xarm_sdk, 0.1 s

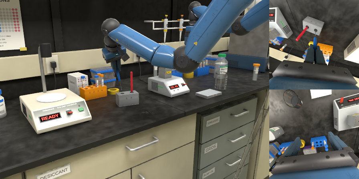R 682 -216 245, 0 0 -100, 0 100 0, 94. L 621 367 192, 44 -33 -84, 23 94 -25, 10. Camera -312 916 410, 79 -55 -28, -58 -82 -2
right.set_servo_cartesian([682.4, -216.0, 244.5, -180.0, 0.0, 180.0])
right.set_gripper_position(850)
left.set_servo_cartesian([620.5, 366.7, 191.8, -163.1, 29.2, 174.4])
left.set_gripper_position(88)

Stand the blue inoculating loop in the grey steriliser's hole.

right.set_servo_cartesian([682.6, -215.9, 244.4, -180.0, 0.0, 180.0])
left.set_servo_cartesian([620.3, 367.5, 196.2, -163.2, 29.2, 174.4])
left.set_gripper_position(0)
